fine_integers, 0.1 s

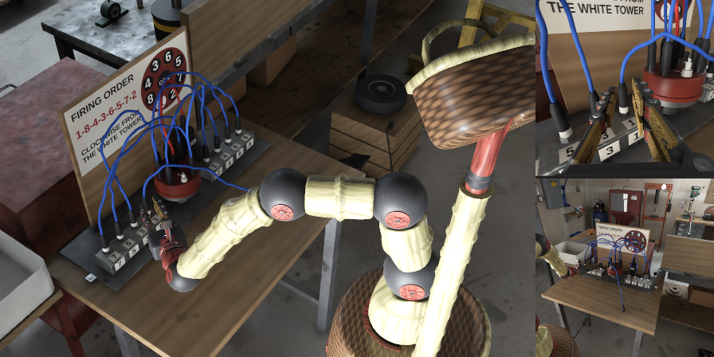R 757 -115 120, 69 -72 -9, -72 -69 -1, 25. Base. Camera 52 937 1440, 23 -67 -70, -95 -32 0
75715,-11481,12000,18331,-7929,16813,2538,0,0,0

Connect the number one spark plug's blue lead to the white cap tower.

71256,-11360,14053,17711,-10338,16656,2539,10,5,-1
